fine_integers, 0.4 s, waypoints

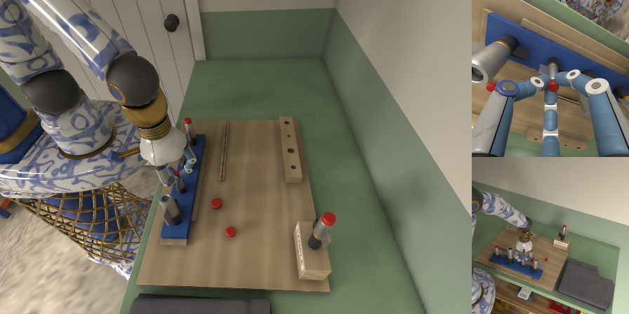R 361 -151 960, 2 2 -100, 8 100 2, 7, tips 0 -8 145, 13 7 145, -10 6 144. Base. Camera 532 -466 1402, -6 64 -76, 100 4 -4
36137,-15077,95996,1295,31164,314,699,0,-815,14484,1304,740,14502,-957,608,14436,0,0,0

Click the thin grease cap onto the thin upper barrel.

36136,-14951,96058,1290,31220,360,1238,0,1097,13326,-1346,-769,12773,1407,-793,12728,-2,-17,1
